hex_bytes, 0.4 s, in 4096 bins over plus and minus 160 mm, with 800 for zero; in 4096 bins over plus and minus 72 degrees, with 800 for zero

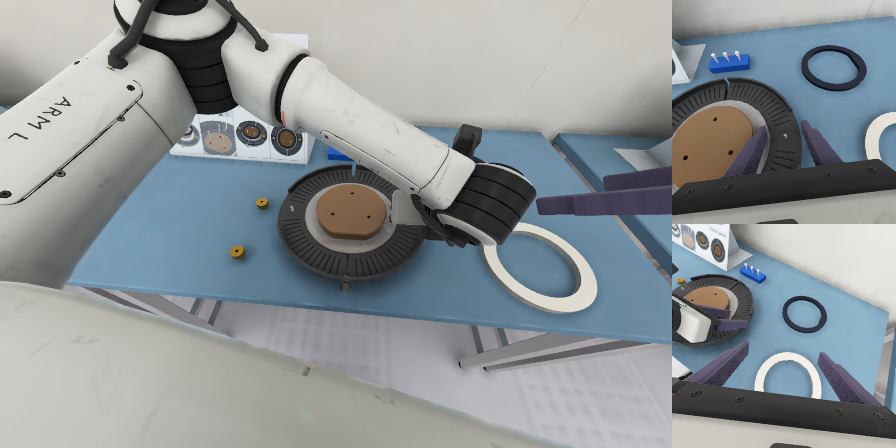R 360 231 233, -22 77 60, 94 0 34, 128. L 160 352 306, 9 76 64, 100 -5 -9, 64. Camera 413, 0 79 61, 100 0 0

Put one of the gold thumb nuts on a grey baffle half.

8008008008008008000008258017D4800800800729
